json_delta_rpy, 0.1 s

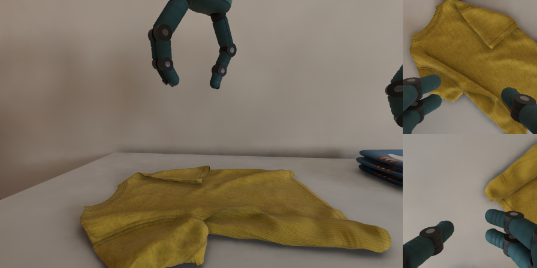R 365 -229 960, 5 -5 -100, 65 76 0, 32, tips 0 -25 146, 12 24 147, -12 24 147. L 445 46 1028, 18 14 -97, 62 -78 0, 62, tips 0 42 146, 12 -38 146, -12 -38 147. Base. Head 6 9. Camera 189 9 978, 98 10 -15, 10 -100 0

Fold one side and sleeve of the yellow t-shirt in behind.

{"right": {"position": {"x": 4.1, "y": 3.5, "z": -6.6}, "rotation": {"roll": 0.2, "pitch": 0.1, "yaw": -3.9}}, "left": {"position": {"x": -8.1, "y": 3.4, "z": -12.3}, "rotation": {"roll": -1.1, "pitch": 0.8, "yaw": 3.5}, "grip": 0.44, "thumb": {"thumb_x": 0.0, "thumb_y": -4.4, "thumb_z": 0.0}, "index": {"index_x": 0.0, "index_y": 2.6, "index_z": 0.0}, "middle": {"middle_x": 0.0, "middle_y": 3.0, "middle_z": 0.0}}}
